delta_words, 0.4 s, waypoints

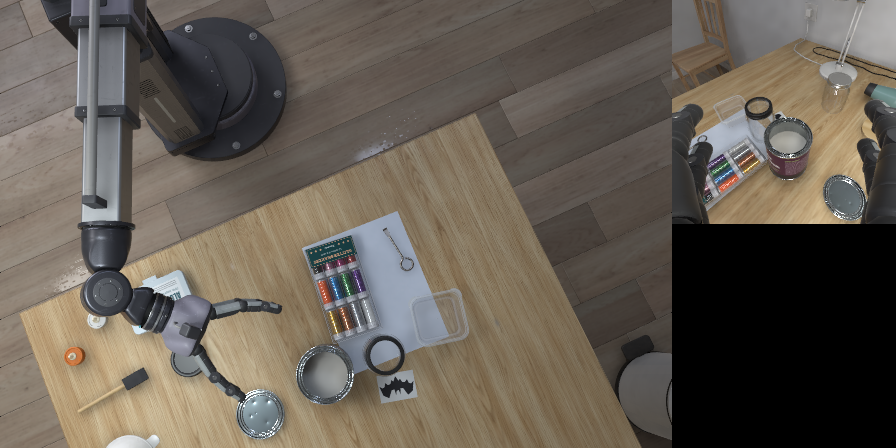R -146 1113 -38, 85 39 -35, -37 -1 -93, 126, tips 18 -74 147, 18 74 147, -18 74 147, -18 -74 147. Camera 2164, -1 99 15, 100 1 0

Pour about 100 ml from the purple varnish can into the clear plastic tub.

R down 49 tipaway 0t500500500i500500500m500500500
